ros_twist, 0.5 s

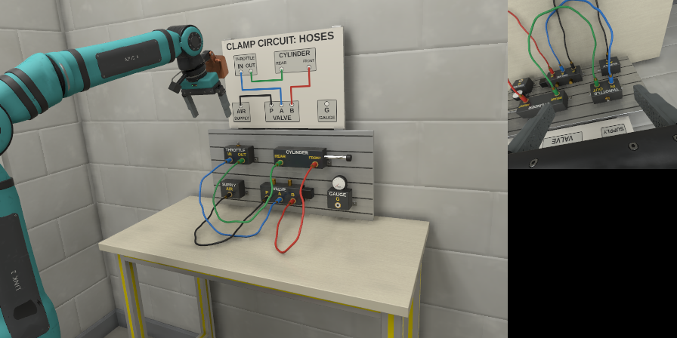R 647 90 377, 40 13 -91, -30 95 0, 110. Camera -77 -859 500, 66 71 -25, 72 -69 -7

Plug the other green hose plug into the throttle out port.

finished: true
